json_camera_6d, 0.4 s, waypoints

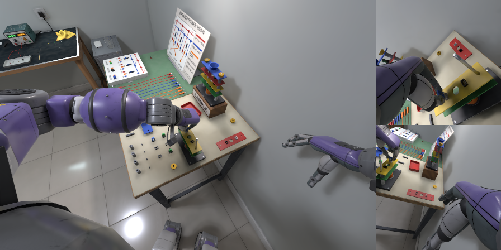R 322 108 420, -17 59 79, -16 -80 57, 96, tips 15 -12 123, 21 106 124, 4 106 125, -13 107 122. L -3 14 592, -13 39 91, -88 38 -28, 0, tips 13 -36 123, 16 -58 126, 7 -45 63, -11 -43 56. Base. Camera 606, 0 -58 -82
{"right": {"position": [0.322, 0.108, 0.420], "rotation": [-0.972, 0.030, -0.233, -0.162, -0.803, 0.573], "gripper": 0.096, "thumb": [0.015, -0.012, 0.123], "index": [0.021, 0.106, 0.124], "middle": [0.004, 0.106, 0.125], "ring": [-0.013, 0.107, 0.122]}, "left": {"position": [-0.003, 0.014, 0.592], "rotation": [0.452, 0.842, -0.294, -0.883, 0.376, -0.281], "gripper": 0.000, "thumb": [0.013, -0.036, 0.123], "index": [0.016, -0.058, 0.126], "middle": [0.007, -0.045, 0.063], "ring": [-0.011, -0.043, 0.056]}, "base": [0.000, 0.000, 0.000]}

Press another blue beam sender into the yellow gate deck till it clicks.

{"right": {"position": [0.322, 0.108, 0.420], "rotation": [-0.972, 0.027, -0.233, -0.160, -0.803, 0.574], "gripper": 0.096, "thumb": [0.015, -0.012, 0.123], "index": [0.021, 0.106, 0.124], "middle": [0.004, 0.106, 0.125], "ring": [-0.013, 0.107, 0.122]}, "left": {"position": [-0.005, 0.021, 0.594], "rotation": [0.483, 0.827, -0.288, -0.873, 0.429, -0.233], "gripper": 0.000, "thumb": [0.022, -0.066, 0.109], "index": [0.023, -0.024, 0.108], "middle": [0.007, -0.045, 0.063], "ring": [-0.011, -0.043, 0.056]}, "base": [0.000, 0.000, 0.000]}
